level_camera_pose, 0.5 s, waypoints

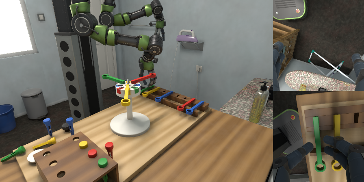R 54 364 926, 7 99 7, 70 0 -71, 19, tips 0 -19 145, 12 18 147, -12 17 147. L 171 190 1355, 0 100 0, 51 0 86, 126, tips 0 75 145, 12 -74 147, -12 -74 147. Base. Camera 449, -1 41 91, 100 3 0
R513591482507599507570500429019t500500500i500500500m500500500 L543547589500600500551500586126t500500500i500500500m500500500 B500500500

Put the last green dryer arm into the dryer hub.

R513598482507599508570501429019t500501500i500499500 L542547589500600500551500586126
